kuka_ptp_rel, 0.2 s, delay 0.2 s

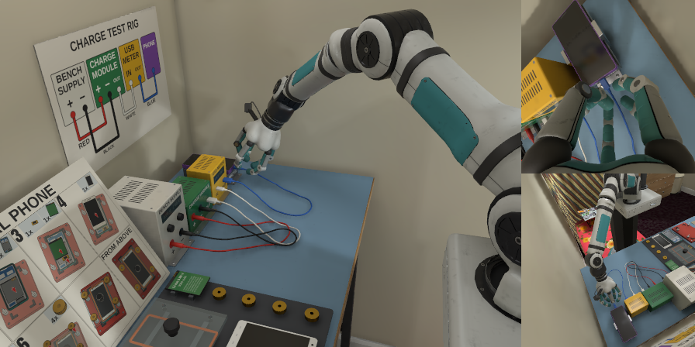R joints 46 57 65 39 40 108, 692 -490 62, 53 0 -85, -85 0 -53, 23, tips 0 0 127, 23 -7 147, 17 23 146, -17 24 146, -23 -8 147. Torso joints 647. Base. Camera 272 520 647, 30 -81 -50, -94 -33 -4

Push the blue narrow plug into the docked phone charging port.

PTP_REL {A1 0.02, A2 -6.37, A3 9.56, A4 4.23, A5 -2.19, A6 -4.74}
GRIP(22.8)
